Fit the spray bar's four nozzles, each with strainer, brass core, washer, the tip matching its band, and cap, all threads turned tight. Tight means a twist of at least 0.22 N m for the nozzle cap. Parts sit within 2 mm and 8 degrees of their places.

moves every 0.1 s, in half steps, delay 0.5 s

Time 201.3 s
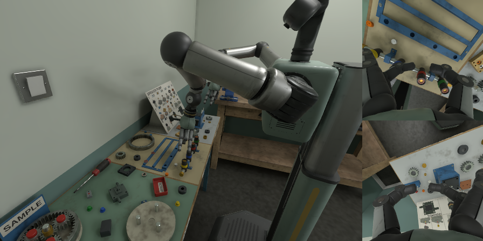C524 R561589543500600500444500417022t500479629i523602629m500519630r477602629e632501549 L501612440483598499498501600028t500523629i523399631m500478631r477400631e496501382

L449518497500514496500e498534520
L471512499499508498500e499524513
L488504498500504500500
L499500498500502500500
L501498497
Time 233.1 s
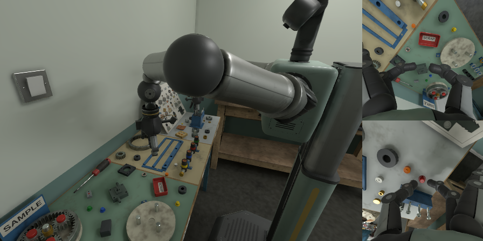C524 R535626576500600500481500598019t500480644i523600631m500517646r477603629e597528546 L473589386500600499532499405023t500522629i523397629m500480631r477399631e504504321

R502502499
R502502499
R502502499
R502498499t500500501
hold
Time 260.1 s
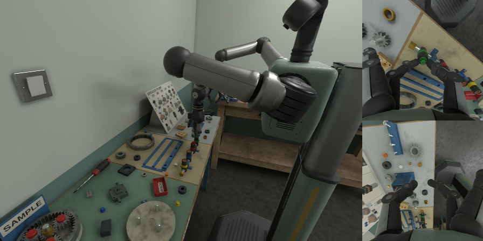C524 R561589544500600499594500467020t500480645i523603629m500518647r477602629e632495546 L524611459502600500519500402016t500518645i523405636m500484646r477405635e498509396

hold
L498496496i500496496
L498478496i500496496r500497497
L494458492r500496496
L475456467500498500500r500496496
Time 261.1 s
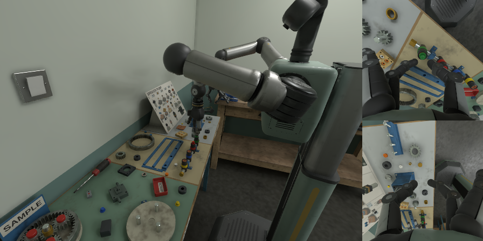C524 R561589544500600499594500467020t500480645i523603629m500518647r477602629e632495546 L523605458502600500519500402019t500519645i523402633m500482647r477400632e498507394

L421512407500492500500e496512406
L420512406498490501500i500496496e502514410
L422512407499490503500e507514417
L421512407499492503500e509514423
L421510407498492501500i500494494e511514433
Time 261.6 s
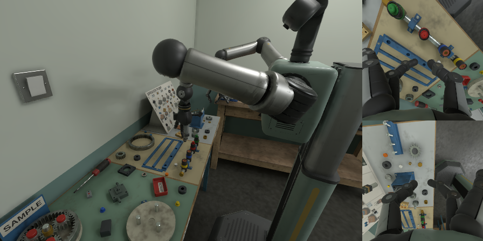C524 R561589543500600499594500467020t500480645i523603629m500518647r477602629e632495546 L503603436502600501524500403019t500519645i523402633m500482647r477400632e493505369

L420512406498492501500e514514436
L421512409500492500500e515514446
L421512409501492502500i500496496e514514455
L421512407499492503500
L421512407498490501500
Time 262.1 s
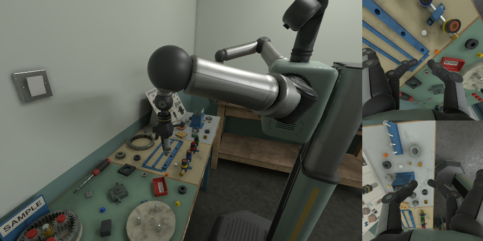C524 R561589543500600499594500467020t500480645i523603629m500518647r477602629e632494546 L481607410501600501532500405019t500519645i523402633m500482647r477400632e494508344

L421510409498490501500
L421512409499492503500e501508493
L424514410499492503500i500496496
L426516416499492503500e492524508
L440528429498492501500
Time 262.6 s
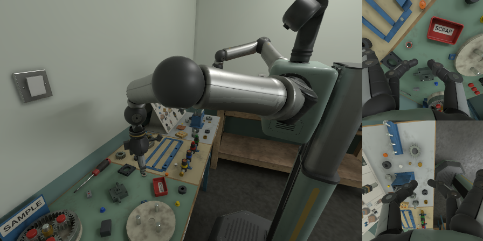C524 R561589543500600499594500467020t500480645i523603629m500518647r477602629e632495546 L458611385501600501540500408019t500519645i523401633m500482647r477400632e498512329

L456536445498494501500
L473532470i500496496
L490524487501498502500
L501512497
hold
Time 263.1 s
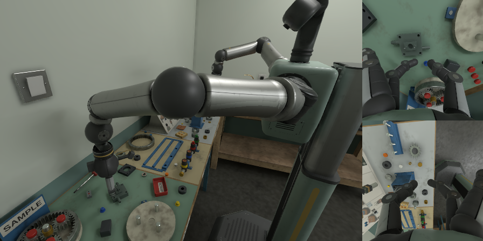C524 R561589543500600500594500467020t500480645i523603629m500518647r477602629e632495546 L437615360500600500547500412019t500519645i523402633m500482647r477400632e498517326

Li500496496
hold
hold
hold
Li500496496
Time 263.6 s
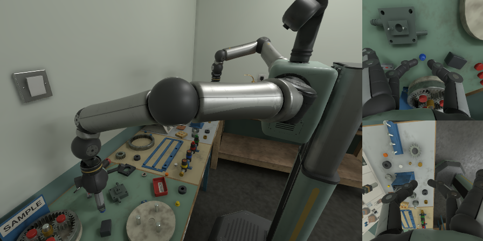C524 R561589543500600500594500467020t500480645i523603629m500518647r477602629e632495546 L432622354500600500549500413019t500519645i523402633m500482647r477400632e496522329

L503498503
hold
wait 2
Li500496496
hold
hold
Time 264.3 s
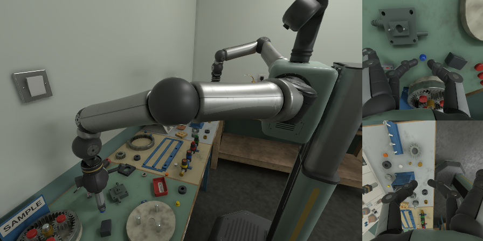C524 R561589543500600500594500467020t500480645i523603629m500518647r477602629e632495546 L432622355500600500549500413019t500519645i523403634m500482647r477400632e496522329

hold
L502504499i500496497
L501508497
L501508497e497518503
L499508498i500496496e496518506
L501510497i500496497e495514504
L503508501e497510508
L504508498e498510510
L502506499e497508508
L502502499e498504510
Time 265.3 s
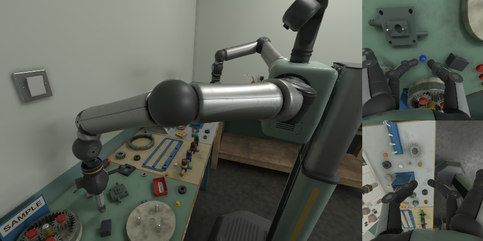C524 R561589543500600500594500467020t500480645i523603629m500518647r477602629e632495546 L431624355500600500549500413019t500519645i523401632m500482647r477400632e496523329

L504502498e498504505
L503502501
L503502501
L503500501
L504502498
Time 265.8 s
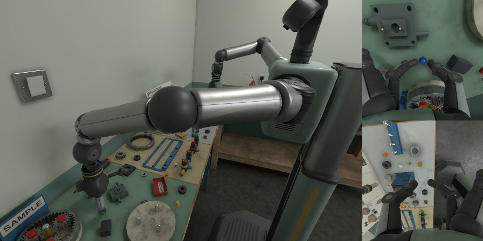C524 R561589543500600500594500467020t500480645i523603629m500518647r477602629e632495546 L431627354500600500549500413019t500519645i523398629m500482647r477400632e496526330

L502498499
hold
hold
hold
hold
hold
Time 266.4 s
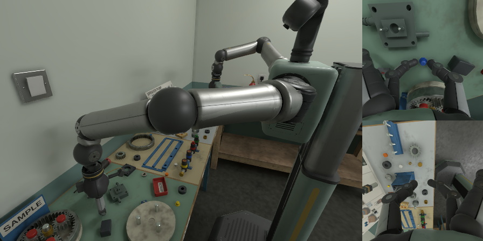C524 R561589543500600500594500467020t500480645i523603629m500518647r477602629e632495546 L431628355500600500549500413019t500519645i523397629m500482647r477400632e496527330

Lt500498500m500502500r500497497
Lt500495500m500505500
hold
Lt500495500m500505500
Lt500495500m500505500
Lt500495500m500502500
Lt500498499i500502502m500504498r500497498
Li500504504r500499499
Li500505504
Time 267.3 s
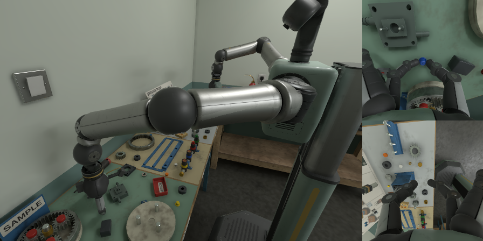C524 R561589543500600500594500467020t500480645i523603629m500518647r477602629e632495546 L431628355500600500549500413012t500516645i523397629m500486647r477401632e496527330

Li500503502m500503499r500501501
Lr500503503
hold
Li500497497r500501501
hold
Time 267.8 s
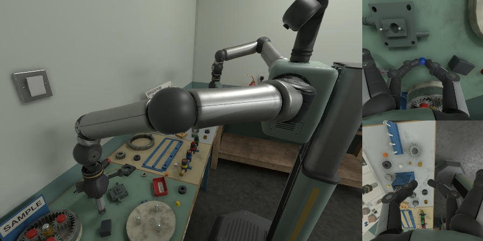C524 R561589543500600500594500467020t500480645i523603629m500518647r477602629e632495546 L431628355500600500549500413009t500514645i523399631m500487646r477400631e496527330

hold
L504478500
L509456505
L525436520501500497500
L548428537
L566438555501502497500
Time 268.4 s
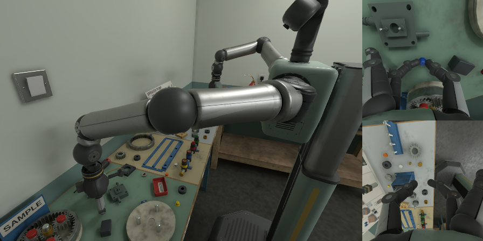C524 R561589543500600500594500467020t500480645i523603629m500518647r477602629e632495546 L431628355500600500549500413009t500514645i523406637m500487647r477402633e496527330

L581454566500504496500
L586470571502502495500e507484491
L587480574503502497500e504474500
L592486575502502495500e500478506
L594488576502502495500e495490513
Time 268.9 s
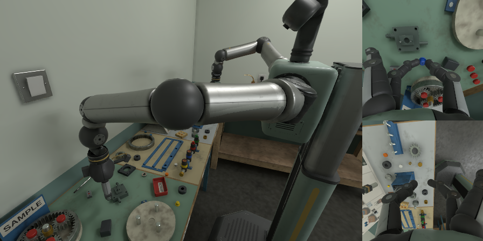C524 R561589543500600500594500467020t500480645i523603629m500518647r477602629e632495546 L438614360501600501549500413009t500514645i523406637m500487647r477401633e498521325

L592490577502502495500e491492519
L589494574502502495500
L590492577505502496500
L590492575505502496500e485480543
L592492575502502495500e483470553
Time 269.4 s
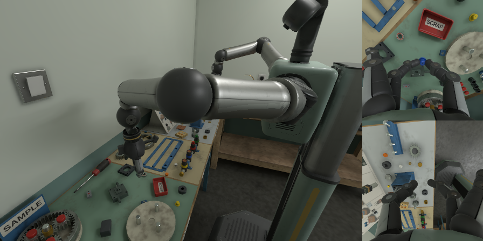C524 R561589543500600500594500467020t500480645i523603629m500518647r477602629e632495546 L462607381505600502547500412009t500514645i523406637m500487647r477401633e501516322

L590492575502502495500e481480560
L586492572e481488560
L585494569503500497500e483494563
L574500558503502497500e485500563
L559506547503502497500e487504553
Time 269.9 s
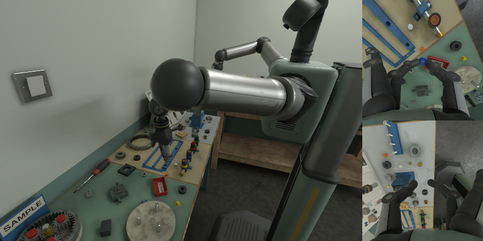C524 R561589543500600500594500467020t500480645i523603629m500518647r477602629e632495546 L487606402508600504545500411009t500514645i523406637m500487647r477401633e498513329

L536512529503500497500
L521516513
L508510503
hold
hold
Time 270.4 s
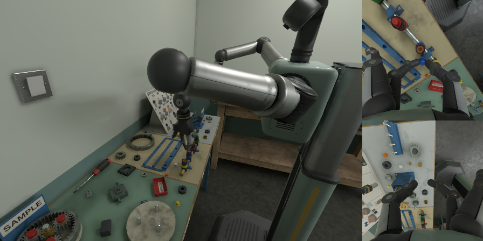C524 R561589543500600499594500467020t500480645i523603629m500518647r477602629e632495546 L509605421511599505544500410009t500514645i523406637m500487647r477401633e493509346

hold
hold
hold
hold
L500500496
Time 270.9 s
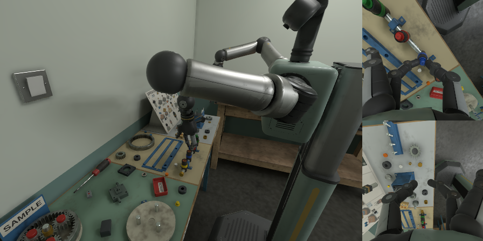C524 R561589543500600499594500467020t500480645i523603629m500518647r477602629e632494546 L513608424513599506544500410009t500514645i523406637m500487647r477401633e492511351

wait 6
L499502498503500501500
L498506496505500502500
L498508494506500504500
L498508496
L502506499
L502504499
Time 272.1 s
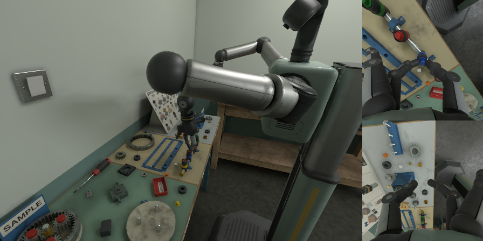C524 R561589543500600499594500467020t500480645i523603629m500518647r477602629e632494546 L513608424513599506544500410009t500514645i523406637m500487647r477401633e492511350

L502504499
hold
L501502497
L501504497
L501498497
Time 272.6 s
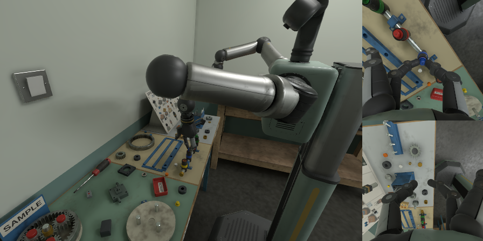C524 R561589543500600499594500467020t500480645i523603629m500518647r477602629e632494546 L512610423511599510544504410009t500514645i523406637m500487647r477401633e492513348

hold
hold
L502500499
hold
hold
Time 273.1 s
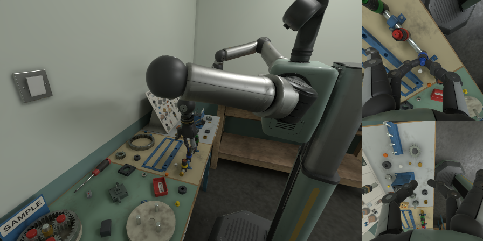C524 R561589543500600499594500467020t500480645i523603629m500518647r477602629e632494546 L512611423511599510544504410010t500514645i523406637m500487646r477401633e492513348

L499498498
L498498496
L498500496
L498500496
hold
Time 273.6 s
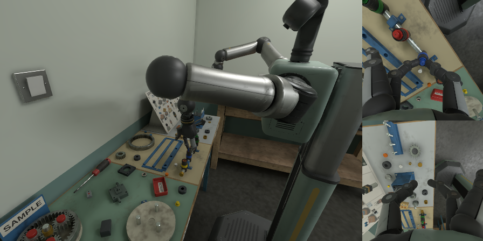C524 R561589543500600499594500467020t500480645i523603629m500518647r477602629e632494546 L512611423511599510544504410010t500514645i523406637m500487647r477401633e492513348

Lt500499500i500496497
Li500499499m500501500
Lt500501500i500499500m500499500
Li500501501
Lt500501500i500502501m500499500
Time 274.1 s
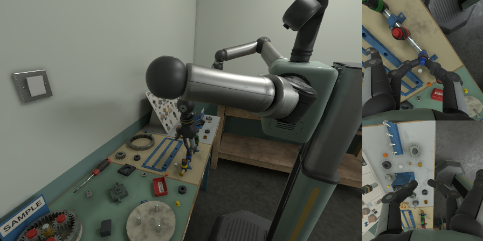C524 R561589543500600499594500467020t500480645i523603629m500518647r477602629e632494546 L511611423511599510544504410010t500514645i523406637m500487647r477401633e492513348

Lt500502500i500501501m500498500
Lt500504500m500496500
Lr500499499
Li500495496r500498498
Li500494495r500497497
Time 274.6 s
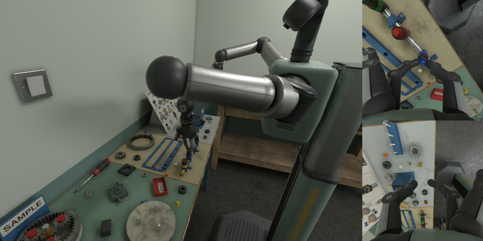C524 R561589543500600499594500467020t500480645i523603629m500518647r477602629e632494546 L511611423511599510544504410012t500515645i523405636m500486647r477401633e492513348

Lt500501500i500494495
Li500495496
hold
Li500498498
hold
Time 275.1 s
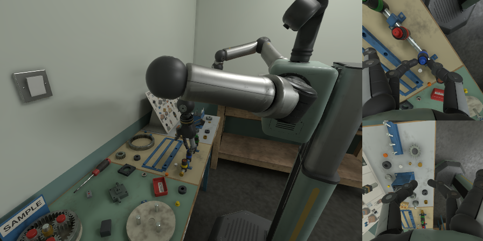C524 R561589543500600499594500467020t500480645i523603629m500518647r477602629e632494546 L511611423511599510544504410019t500519645i523404635m500482647r477402633e492513348

L501496497i500498498
L498480496i500497497
L496464491
L493460466
L487466436
L480482411498508501500
L480502394497518503500e533508408
L479514387496522506500
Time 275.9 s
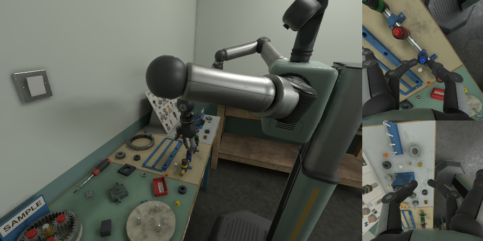C524 R561589543500600499594500467020t500480645i523603629m500518647r477602629e632494546 L511609423511599510544504410020t500519645i523400632m500482647r477402633e492513347

L480516389494522507500
L479520387494522507500
L480524389494522507500
L482534395494522507500
L484542403495520509500
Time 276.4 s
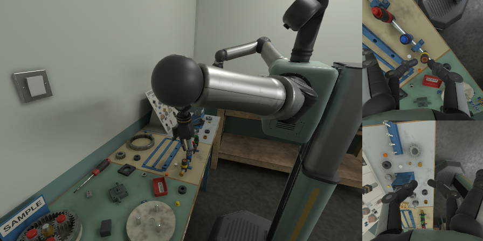C524 R561589543500600499594500467020t500480645i523603629m500518647r477602629e632495546 L507603404510599508538504408020t500519645i523400631m500482647r477402633e499512327

L489548427497518508500
L493550451498514505500
L496542474497510503500
L499526492497506503500
L502512499
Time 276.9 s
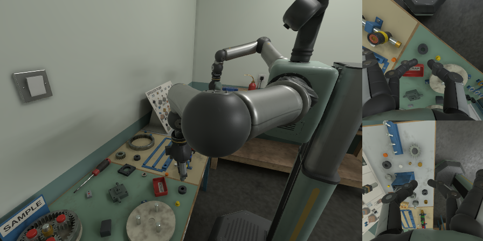C524 R561589543500600499594500467020t500480645i523603629m500518647r477602629e632494546 L501610374505600503518502402020t500519645i523400631m500482647r477402633e514523303

hold
hold
hold
hold
hold
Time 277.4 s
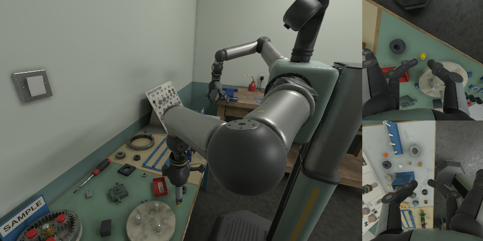C524 R561589543500600500594500467020t500480645i523603629m500518647r477602629e632494546 L498622362500600500507500400020t500519645i523400631m500482647r477402633e521529296

hold
L503498501
hold
L501498502
hold
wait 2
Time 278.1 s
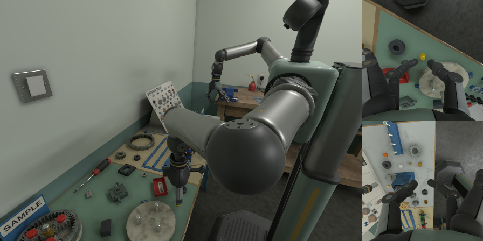C524 R561589543500600500594500467020t500480645i523603629m500518647r477602629e632494546 L498622362500600500506500400020t500519645i523400631m500482647r477402633e521529296

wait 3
L504502498
L504506498
L503508497
L501510497
L502510499
